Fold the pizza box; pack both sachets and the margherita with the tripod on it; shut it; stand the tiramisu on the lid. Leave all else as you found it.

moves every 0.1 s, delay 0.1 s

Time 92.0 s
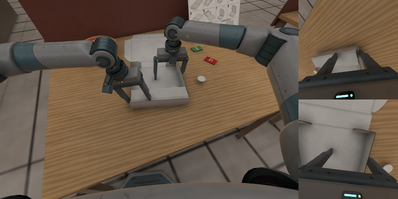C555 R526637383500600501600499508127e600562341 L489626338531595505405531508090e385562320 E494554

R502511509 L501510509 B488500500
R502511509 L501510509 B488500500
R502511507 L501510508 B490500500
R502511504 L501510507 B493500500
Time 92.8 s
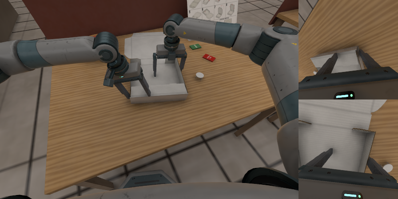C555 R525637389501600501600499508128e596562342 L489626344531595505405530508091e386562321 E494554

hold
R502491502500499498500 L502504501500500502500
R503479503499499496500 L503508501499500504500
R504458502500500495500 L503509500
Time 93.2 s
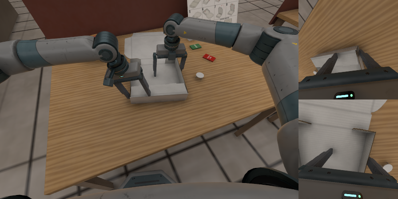C555 R526635389501600500600499508128e596562342 L489626344531595504405531508091e386562320 E494554

R503445497500502496487
R504448486501512498500
R504463475500523500478 L501509497
R504481467500531500500
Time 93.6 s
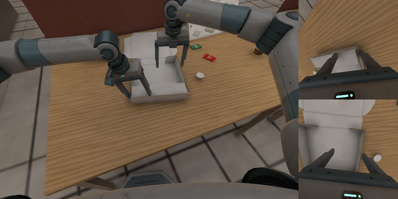C555 R527618386504600501600496499103e596553342 L489626344530595504405530508091e387562321 E494554

R503492464500535501486
R502498463500536501500
R503499463500536501487
R503500463500535501500
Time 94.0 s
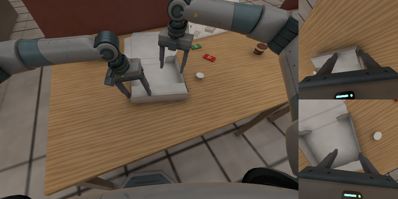C555 R527615374503600500590497457075e602551340 L489626344530595504405530508091e387562321 E494554

R503499463500535501486e515500493
R502499463500536501500e513498494
R502499464500536501487
R502501464500536501500
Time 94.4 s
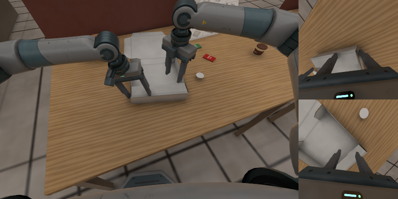C555 R528614360502600500563499422048e608551337 L489626344530595504405530508091e387562321 E494554

R502503466500535501495
R502514472500535501500
R502526480500532501500
R502536489500522501500
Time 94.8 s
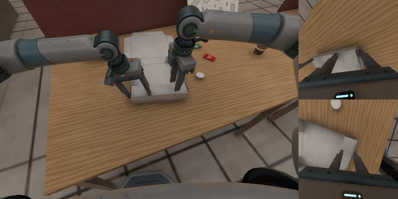C555 R529617349500600501523501403042e612552335 L489626344530595504405530508091e387562321 E494554

R501538495
R500538498499503500500
R501537498
R501529497
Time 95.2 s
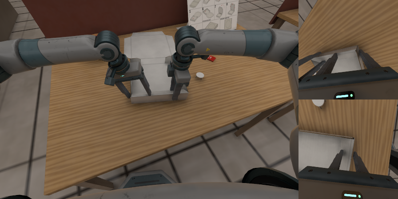C555 R529628347500600501509501400042e613560334 L489626344530595504405529508091e387562321 E494554

R501515495
R500505495
R501502494500500500483 L501507497502500503500
R501501494 L501503499508500504500
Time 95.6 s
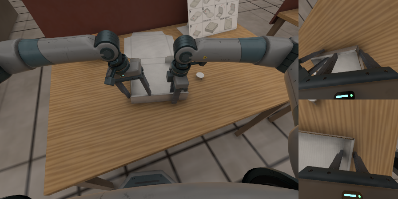C555 R529635346500600501508501400043e613564333 L489626344530595504405530507091e387562321 E494554

R500500495499499500469e499508499 L500499500514500505500
R500500496e499509499 L500498501512500504500
L500500500507500503500
R500500497498499500500 L500501500
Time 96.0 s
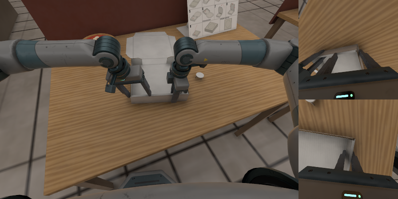C555 R529635345500600502508502400020e613566333 L489625344528595517404526511091e387561321 E494554

hold
hold
R499501499
hold
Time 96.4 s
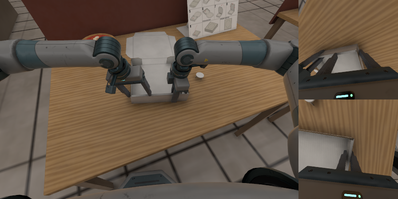C555 R529635345500600502508502400014e613566333 L489625344527595518404525511091e387561321 E494554

hold
hold
L499506498494500503503
L498510497488500504500
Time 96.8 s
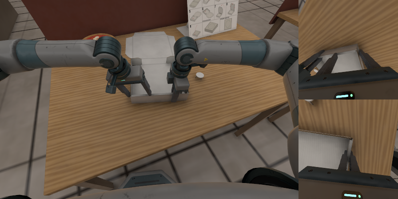C555 R529635345500600500508500400009e613566333 L489625344527595518404525511091e387560321 E494554

L498517496484500505500
L499523496485500506500
L499524496490500506500
hold
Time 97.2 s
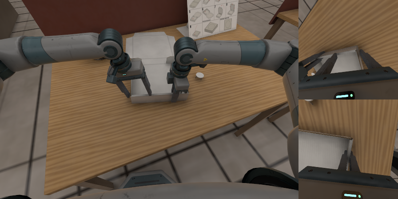C555 R529636345500600500508500400009e613567333 L489626345526596501404526507095e389561323 E494554

hold
R498499501501499500505
L498521497
R498499501500499500513
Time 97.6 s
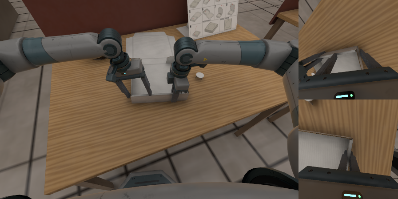C555 R529636345500600500508500400009e613567333 L489626345528596499404528507095e389562323 E494554

hold
hold
hold
hold
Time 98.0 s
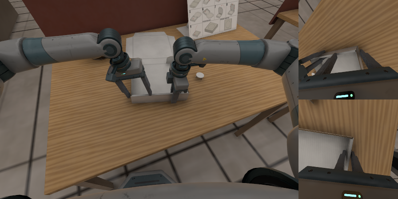C555 R529636345500600500509500400022e613567334 L489626345529596499404529507095e389562323 E494554

hold
R502500501
hold
R502501501
hold
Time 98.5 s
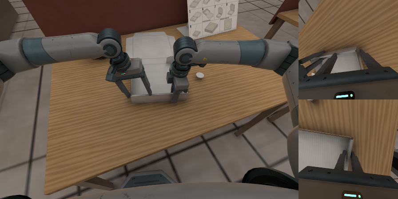C555 R529635345500600500509500400022e613567333 L489626345529596499404529507095e389562323 E494554

hold
hold
R502479500500500500509e500498500 L497509497501500509510
R503459500500501500518e498509499 L496496498502500509511
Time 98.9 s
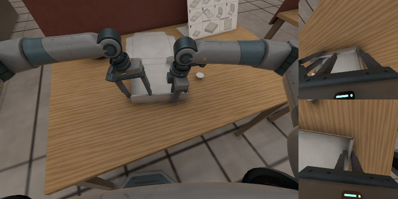C555 R529635345500600500509500400022e613567333 L489626345529596499404529507095e389562323 E494554

R503442500501496500500e497504501 L497477499502498507500
R502438498501488500506e496480505 L499456500501494503497
R491450510502479502500e495469508 L489455509500494499500
R476472528504473505506e487479510 L474473522500495497496
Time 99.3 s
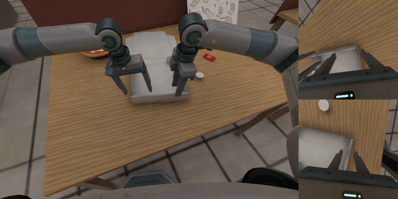C555 R530616345500600501517501402046e612566332 L488617344524597501403524503103e389556322 E494554

R464493543506470508500e482497510 L461492534500497496500
R460501549507469509505 L457499540500498495497
R460502549508469510500 L457500540500499495500
R460501548508469510506 L458499539500499496497
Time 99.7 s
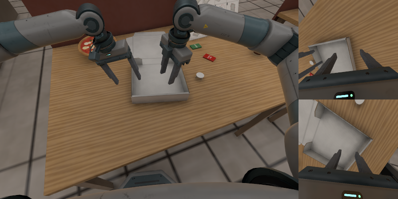C555 R518612360489599505552510415057e607561336 L475613356529596502404529500096e381554317 E494554

R460501548508469510500 L459499539500499496500e484503488
R460501548508469510506 L459500539500498496497
R460501548508469511500 L458500540500498495500
R460501548509469511505 L459500539500498495496
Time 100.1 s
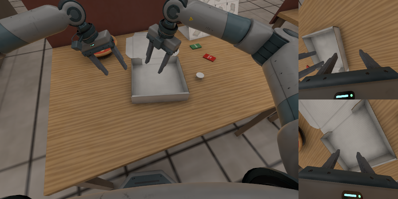C555 R503612378475597506578524443069e598563340 L460613371535594501406535498090e374555313 E494554

R461501548509469511500 L458499539500498495500
R461500547509469511506 L459499539501498496497
R462501545508470510500 L460499538501498496500
R463501544508471510500 L462499537501499496500
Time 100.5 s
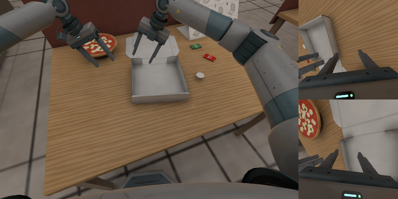C555 R489612395461592501590539480080e585566344 L444613386541591502409541496083e373558311 E494554

R471500535507477508500 L462499537500499496497
R484500519 L461499538500498496500
L469499530
L483498516501499499500
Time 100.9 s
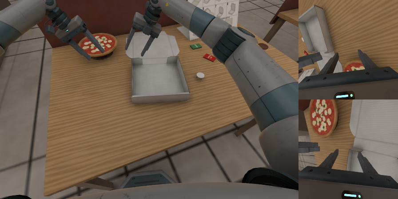C555 R480613406453588496588547505080e569565346 L430613399547588502412547494080e378559314 E494554

R501499499 Le507495505
L500498500
hold
hold
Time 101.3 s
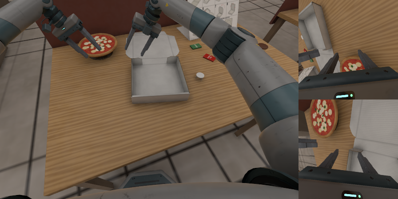C555 R479613406453588497588547505080e569566346 L427612402547588503412547494080e380557316 E494554

hold
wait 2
R501499498 L503498498
R501498497
L503498498
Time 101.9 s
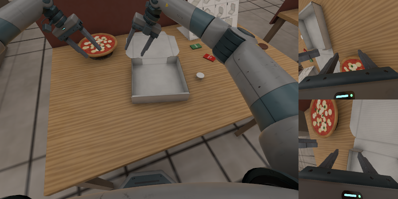C555 R479613406453588497588547505080e569566346 L427613402547588503412547494080e380557316 E494554

hold
R501499499
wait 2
R501497498 L501497499
R501491498e496492500 L501491499e505494503
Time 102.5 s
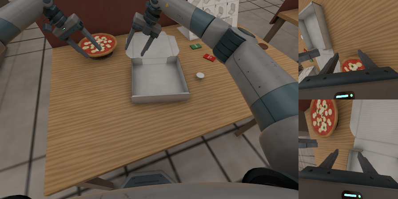C555 R479613406453588497588547505080e569566346 L428612402547588503412547494080e380557316 E494554

R501482499e496482500 L501482499e505485503
R501473499e495474500 L501473498e505477503
R501469498e495472501 L501468498e505473504
R501468499e495472501 L501468499e505473504
